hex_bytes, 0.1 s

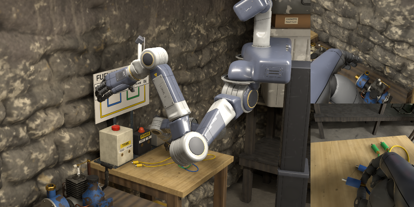R 89 882 2164, -13 90 41, 95 0 31, 0, tips 17 35 106, 19 55 107, 7 45 65, -10 41 58, -22 41 53. L -139 391 1511, -11 70 70, 98 -4 19, 96, tips 15 12 123, 21 -106 124, 4 -106 125, -13 -107 122, -28 -104 102. Base. Camera 907, 0 28 96, 100 0 0

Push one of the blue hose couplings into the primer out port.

800800800800800800FFF800800800800800800800800800800800800800800800800800800800800800000800800800800800800800800800800800800800800800800800800
